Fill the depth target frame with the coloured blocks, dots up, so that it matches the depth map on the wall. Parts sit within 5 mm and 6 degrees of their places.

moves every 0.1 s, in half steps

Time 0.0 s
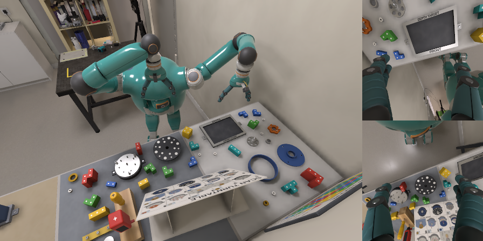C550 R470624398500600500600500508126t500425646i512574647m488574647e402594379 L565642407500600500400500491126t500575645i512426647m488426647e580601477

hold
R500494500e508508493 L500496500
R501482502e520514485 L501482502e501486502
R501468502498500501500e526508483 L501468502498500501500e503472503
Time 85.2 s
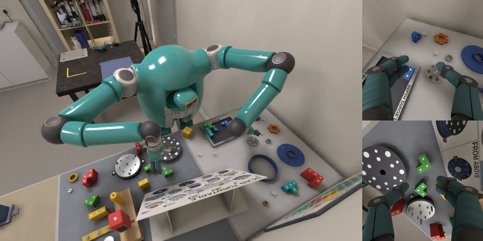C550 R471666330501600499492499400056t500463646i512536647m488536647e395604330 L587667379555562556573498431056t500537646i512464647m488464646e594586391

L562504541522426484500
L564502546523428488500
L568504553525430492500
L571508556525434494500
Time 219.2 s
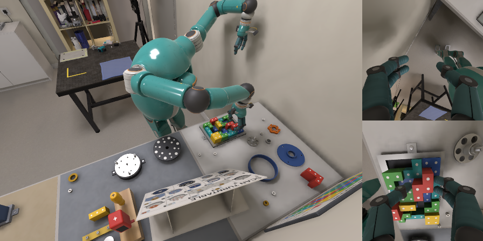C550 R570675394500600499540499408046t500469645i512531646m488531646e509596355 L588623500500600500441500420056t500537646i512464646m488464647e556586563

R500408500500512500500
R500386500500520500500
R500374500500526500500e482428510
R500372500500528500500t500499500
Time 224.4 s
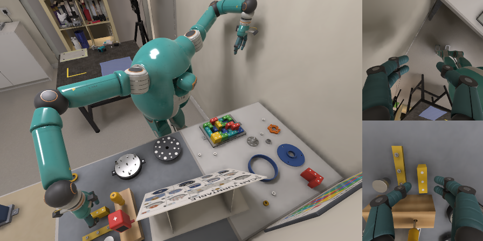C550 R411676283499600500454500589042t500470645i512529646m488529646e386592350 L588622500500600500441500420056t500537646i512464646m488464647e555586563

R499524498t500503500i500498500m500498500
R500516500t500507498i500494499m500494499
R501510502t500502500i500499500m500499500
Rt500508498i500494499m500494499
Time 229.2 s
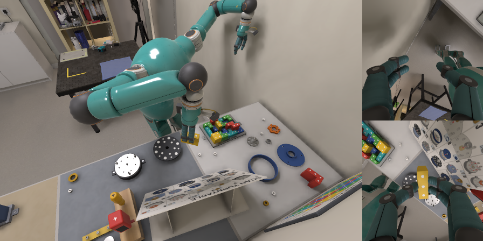C550 R507615335501600499477499403016t500484645i512517646m488517647e434577329 L588622500500600500441500420056t500537646i512464646m488464647e555586563

R580500568502440499500
R578500571499440498500e585488503
R575500574499440498500e585486510
R572498577500440500500e587490513
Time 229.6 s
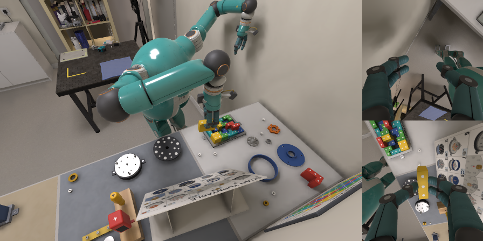C550 R523615351501600499522499402016t500484645i512517646m488517647e453575329 L588623500500600500441500420056t500537646i512464646m488464647e556586563

R571498580502442499500e589494519
R571500582502442499500e590496525
R571500582500442500500e590498531
R571502582500444500500e592500537
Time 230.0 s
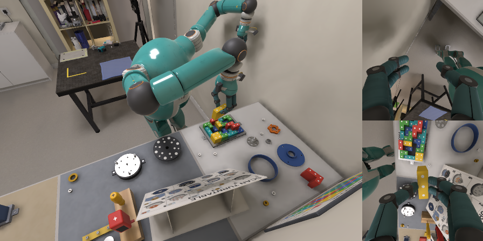C550 R538615368501600500562500421016t500484645i512517646m488517647e473574335 L588623500500600500441500420056t500537646i512464646m488464647e556586563

R572498584499444498500e588498544
R572500584499446498500e587502551
R572498584501446497500e585502558
R572500584502448499500e581504566
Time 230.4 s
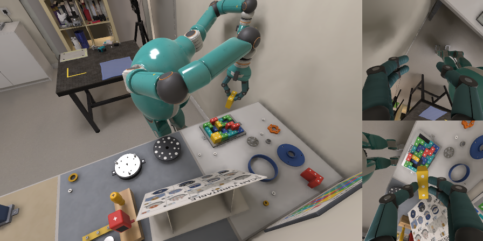C550 R554614387501600500588499452016t500484645i512517646m488517647e492574346 L588622500500600500441500420056t500537646i512464646m488464647e555586563

R575504585500448500500e582508574
R573504585499450498500t500514495m500487495e573506581
R566532577499452498500e564520572
R556558566499452498500
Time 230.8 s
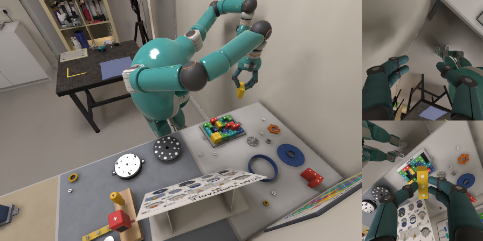C550 R569618405501600500599499488016t500484645i512517646m488517646e508577362 L588622500500600500441500420056t500537646i512464646m488464647e555586563

R533590537500454500500
R515610514502458499500
R503620501501460497500
R499620498499460498500
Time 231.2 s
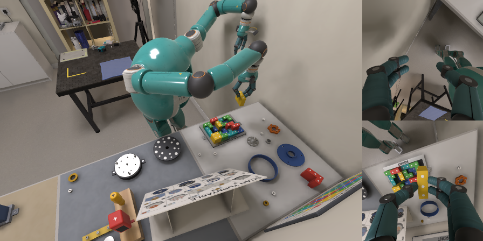C550 R574640410501600501598499520016t500484646i512517646m488517646e514589364 L588623500500600500441500420056t500537646i512464646m488464647e555586563

R499616498500466500500
R500606500502472499500
R500578500500482500500
R498548501
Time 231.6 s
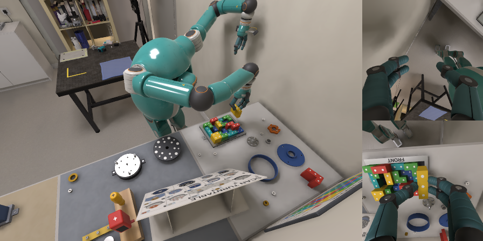C550 R574662410500600501591499540016t500484646i512517646m488517646e515602362 L588622500500600500441500420056t500537646i512464646m488464647e555586563

R500526500
R500514500
R500506500
hold
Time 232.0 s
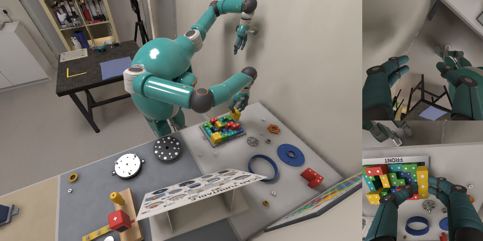C550 R574665410500600501591499541016t500484646i512517646m488517646e515604362 L588622500500600500441500420056t500537646i512464646m488464647e555586563

hold
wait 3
R498504501501500497500
R495510504501498497500
R495514504
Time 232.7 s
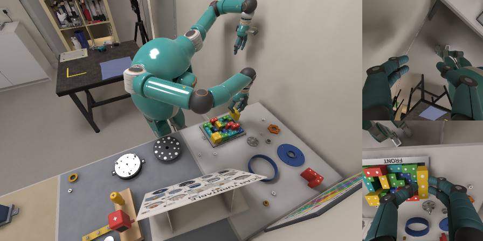C550 R573667410501600501591498541016t500484646i512517646m488517646e514604361 L588622500500600500441500420056t500537646i512464646m488464647e555586563

R499512503
R500516500
R500522500
R500526500
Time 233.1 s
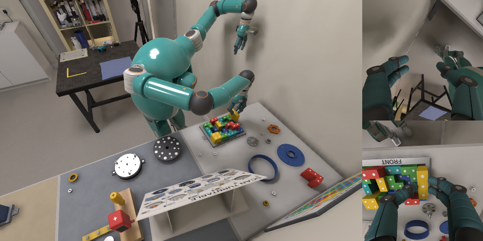C550 R573670410501600501591498541016t500484646i512517646m488517646e515607361 L588622500500600500441500420056t500537646i512464646m488464647e555586563

R499524498
R499524498
R498524501502502499500
R500518500
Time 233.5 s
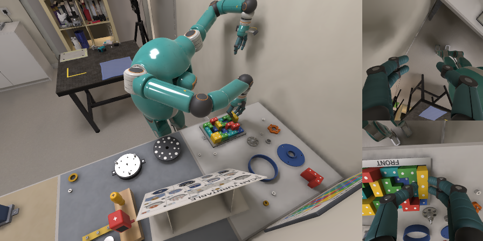C550 R573676410502600502591498541016t500484646i512517646m488517646e514610361 L588622500500600500441500420056t500537646i512464646m488464647e555586563

R500510500500500500500
R501508502
R501506502
hold
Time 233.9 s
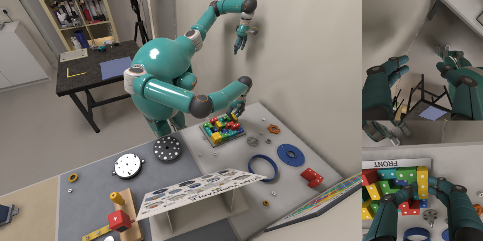C550 R573678410501600502591498541016t500484646i512517646m488517646e515611361 L588622500500600500441500420056t500537646i512464646m488464647e555586563

R500500500
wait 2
Rt500508497i500494498m500494498 L482492485
R500500500500502500500t500499500i500499500m500499500 L463484464500498500500
Rt500498500i500502500m500502500 L439474444500496500500
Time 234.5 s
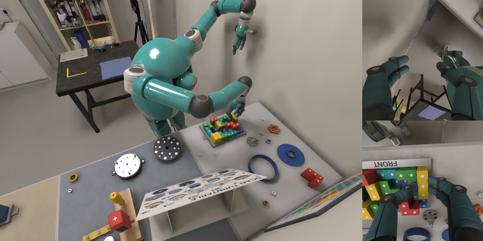C550 R573678410501600502592498540017t500483646i512517647m488517647e515611361 L584621496500600500441500419056t500537646i512464646m488464647e557585562

R499496498t500497500i500503500m500503500 L424468430500494500500
R497476497t500497500i500504500m500504500 L415466423500494500500
R491456491500502500500t500492500i500508500m500508500 L414464419501494502500
R467450471500516500500t500484500i500515500m500515500 L412462420499494503500
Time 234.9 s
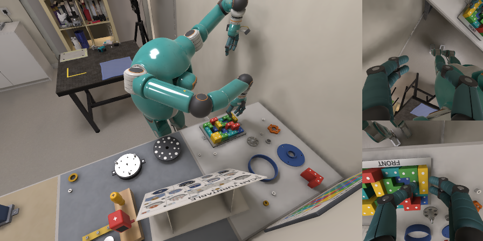C550 R572673409502600502592498540026t500479646i512522647m488522647e514608359 L567613480501600501444501417056t500537646i512464646m488464647e568579551

R443456447500532500500t500484500i500515500m500515500 L414460419e553452405
R428472435500544500500 L422452416e540440392
R423490433501552502500 L439450413501498502500e531440391
R423498433501556502500 L480484408499494503500
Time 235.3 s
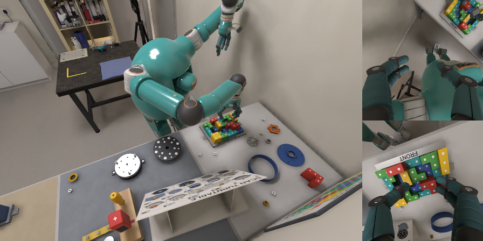C550 R558667397502600501599497510055t500463646i512536647m488536647e502603345 L551604463501600501446501416056t500537646i512464646m488464647e578568528

R427498434501558502500 L518528401498490501500
R429500437501560502500 L518550397499484503500
R429498437499560503500 L503550394498478501500
R425498434499558503500 L491544396499474498500e508490396
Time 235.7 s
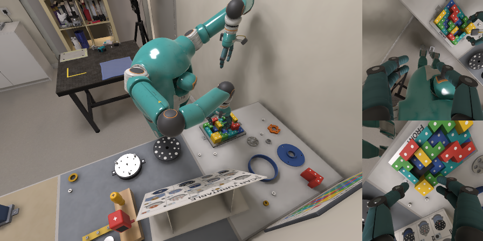C550 R543666383502600500594498467056t500463646i512536647m488536647e485602332 L553611441500600501456501410056t500537646i512464646m488464647e584566507

R425498432501556502500 L489536403499474498500e501490407
R425498434501550502500 L496524423497478499500
R429498439501542502500 L502516449498484501500
R444496451500528500500 L504506475498490501500
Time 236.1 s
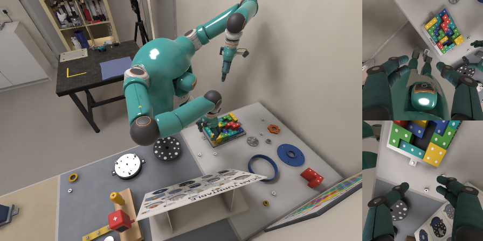C550 R527666368502600500576499435056t500463646i512536647m488536647e465600324 L551617424501600501471501404056t500537646i512464646m488464647e583565491

R461498465500514500500 L501502491
R479500482501506502500
hold
hold
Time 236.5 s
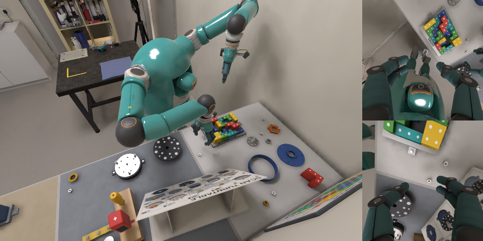C550 R521666363502600501571499429056t500463646i512536647m488536647e457599323 L552617423501600500473500404056t500537646i512464646m488464647e583565490

hold
B500500499
B500501495
B501504487
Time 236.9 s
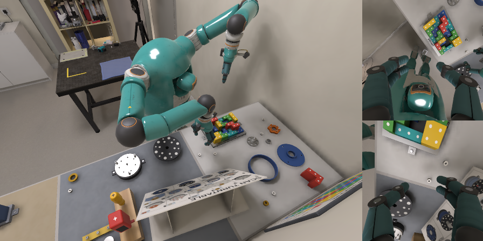C550 R521666363501600501571499429056t500463646i512536647m488536647e457599323 L551617422501600500472500404056t500537646i512464646m488464647e584565490

B502508476
B502511466
B503513457
L501500502 B504516450
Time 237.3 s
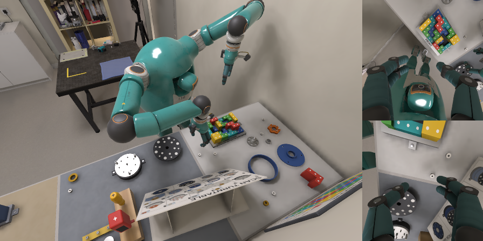C550 R516666362502600500564499423056t500463646i512536647m488536647e448599328 L552617418501600500463500407056t500537646i512464646m488464647e590565482

B505519442
B505521435
B506522429
B507523425
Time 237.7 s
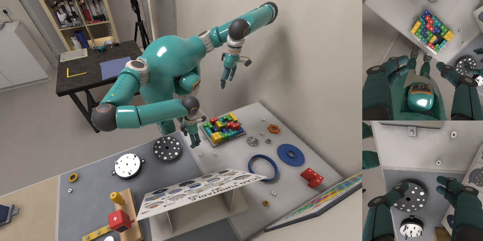C550 R504666361502600500548499412056t500463646i512536647m488536647e431599340 L550617410501600500446500416056t500537646i512464646m488464647e600565465

B507525422
B507525420
B507526418
B507526418
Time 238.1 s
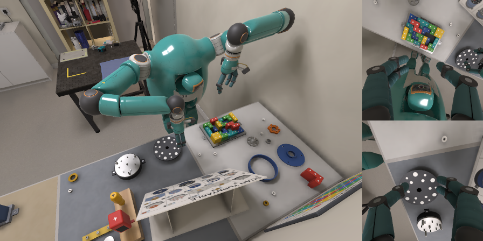C550 R490666363502600500526499403056t500463646i512536647m488536647e414599360 L547617399501600500428500431056t500537646i512464646m488464647e608565441

B507525420
B507524424
B506523428
B506521433
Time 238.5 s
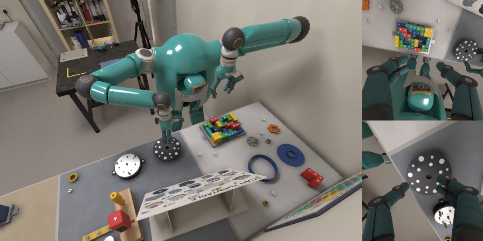C550 R478666367502600499503499400056t500463646i512536647m488536647e403599382 L541617390501600500414500449056t500537646i512464646m488464647e610565417

B505519439
B504517446
B504514453
B503512462
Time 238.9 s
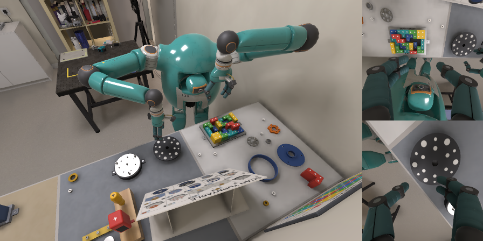C550 R469666373501600499486499401056t500463646i512536647m488536647e398599400 L535617384501600500407500464056t500537646i512464646m488464647e608565399

B502509472
B501506482
B501502492
hold
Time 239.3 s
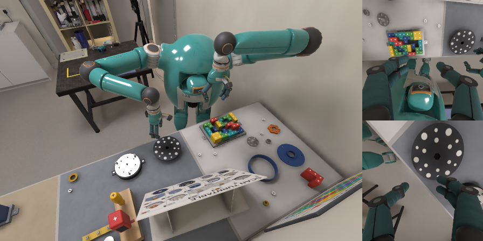C550 R466666375501600499480499402056t500463646i512536647m488536647e397599406 L533617382500600499405500470056t500537646i512464646m488464647e606565393

hold
hold
hold
L516508486500490500500
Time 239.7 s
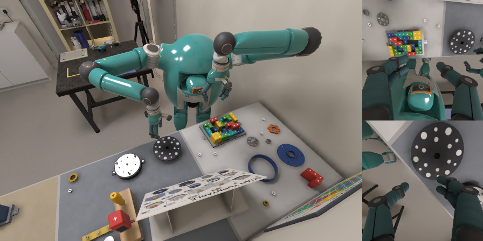C550 R466666375501600499480499402056t500463646i512536647m488536647e397599406 L532617382500600499405500470056t500537646i512464646m488464647e606565393

L534518468500478500500
L553528451500462500500
L566534440500450500500
L572536436500440500500
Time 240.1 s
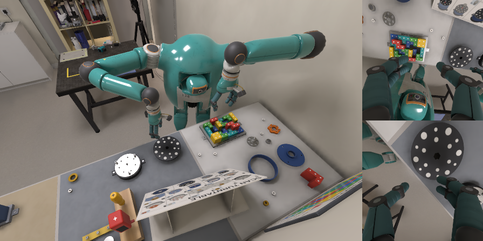C550 R466666375501600499480499402056t500463646i512536647m488536647e397599406 L543623373500600500416500446056t500537646i512464646m488464647e614569395

L570536437500436500500
L566534440499432498500
L565534443499430498500e528512516
L566532444498428501500e524510515
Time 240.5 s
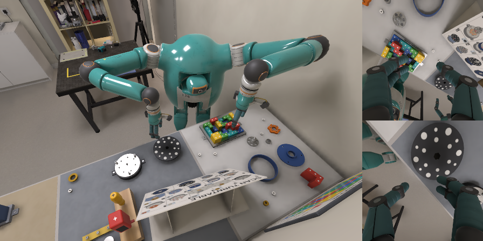C550 R466666375501600499480499402056t500463646i512536647m488536647e397599406 L557630360500600500452500412056t500537646i512464646m488464647e622574398

L566532446498428501500e523512513
L564534451500426500500
L565530453499424498500
L563528456499424498500
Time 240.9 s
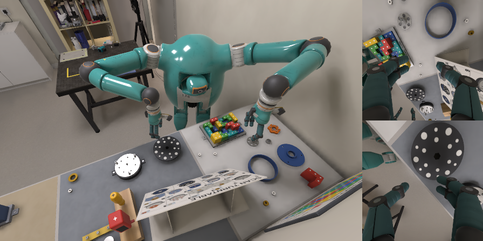C550 R466666375501600499480499402056t500463646i512536647m488536647e397599406 L572637349500600500506500400056t500537646i512464646m488464647e626577400

L566532459499424498500
L567532461500424500500
L568530463498422501500
L568530465497422499500e508506506
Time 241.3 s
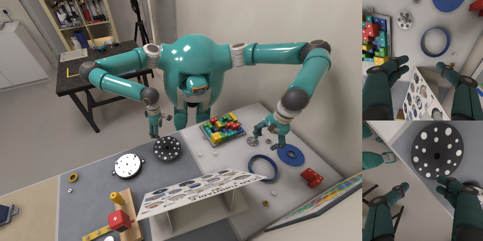C550 R466666375501600499480499402056t500463646i512536647m488536647e397599406 L586644340500600500559500419056t500537646i512464646m488464647e629580401

L571532466499424498500
L572530468500424500500
L575534471500424500500
L577532472500426500500
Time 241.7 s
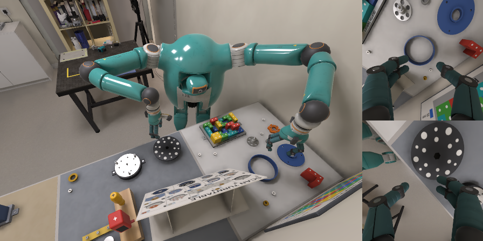C550 R466666375501600499480499402056t500463646i512536647m488536647e397599406 L601650333500600500593500464056t500537646i512464646m488464647e631583402

L580532474499428498500
L582534475499430498500
L584534474500430500500
L587534475500434500500
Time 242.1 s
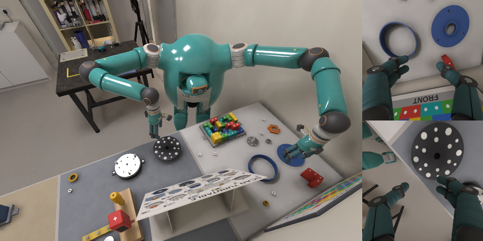C550 R466666375501600499480499402056t500463646i512536647m488536647e397599406 L619657328500600500599500517056t500537646i512464646m488464647e632588400

L589536475499438498500
L589536475497444499500
L581536477497452499500
L560530484499466498500
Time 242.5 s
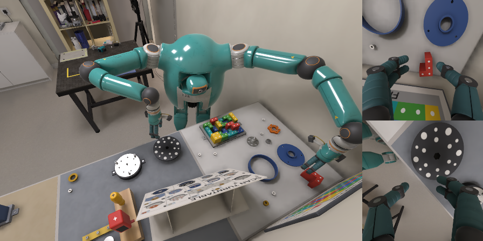C550 R466666375501600499480499402056t500463646i512536647m488536647e397599406 L638665323500600500583500556056t500537646i512464646m488464647e630595396

L535524491500482500500
L515516495500494500500
L506510498499498498500
hold
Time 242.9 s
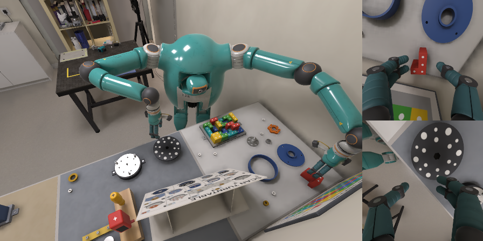C550 R466666375501600499480499402056t500463646i512536647m488536647e397599406 L642669321500600500578500563056t500537646i512464646m488464647e628599394

L500502500
hold
hold
L500516500t500491500i500508500m500508500
L500530500500498500500t500488500i500512500m500512500
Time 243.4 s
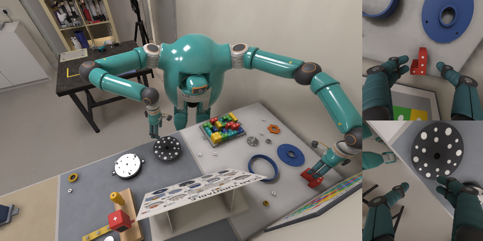C550 R466666375501600499480499402056t500463646i512536647m488536647e397599406 L642670321500600500578500563055t500536646i512465646m488464647e628599394

L500532500t500488500i500512500m500512500
L500522500t500496499i500503500m500503500
L500514500t500497500i500502500m500503500
L500508500t500496499i500502499m500503499
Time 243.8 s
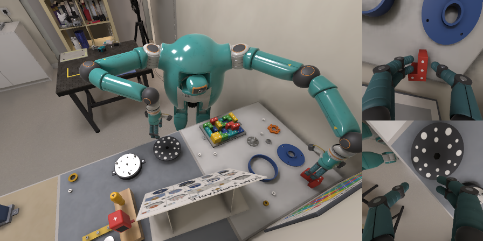C550 R466666375501600499480499402056t500463646i512536647m488536647e397599406 L642676321500600500577500564035t500526645i512474647m488474647e628602393

Lt500492498i500506499m500506499
L502502499t500498500i500501500m500502500
Lt500502501i500500501
L500500500t500504501
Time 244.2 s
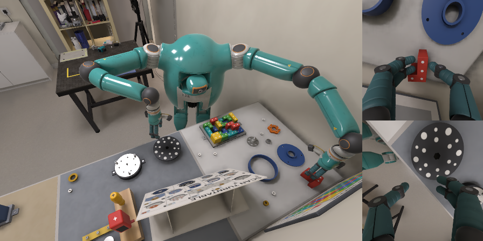C550 R466666375501600499480499402056t500463646i512536647m488536647e397599406 L642676321500600500577500564028t500522645i512477646m488477646e628602393

Lm500499500
hold
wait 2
L500502500t500495500i500506500m500505500
L500504500
